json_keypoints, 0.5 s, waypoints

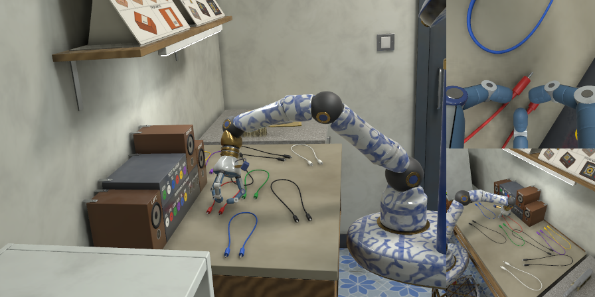R 598 187 27, 3 54 -84, 89 36 27, 23, tips 0 -20 133, 17 10 132, -17 10 132. Base. Camera 29 1586 687, 35 -89 -30, -94 -34 -8
{"arm": {"points": [594.0, 122.0, 128.2, 579.1, 178.9, 21.4, 617.3, 194.5, 33.0], "thumb": [0.0, -19.7, 132.7], "index": [16.8, 9.6, 132.1], "middle": [-16.8, 9.6, 132.1]}, "base": [0.0, 0.0, 0.000]}

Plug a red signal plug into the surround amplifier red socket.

{"arm": {"points": [594.7, 128.8, 105.0, 579.9, 185.6, -1.8, 618.4, 201.3, 9.9], "thumb": [0.0, -19.6, 132.8], "index": [17.1, 9.7, 132.3], "middle": [-17.0, 9.7, 132.3]}, "base": [-0.1, -0.1, 0.000]}
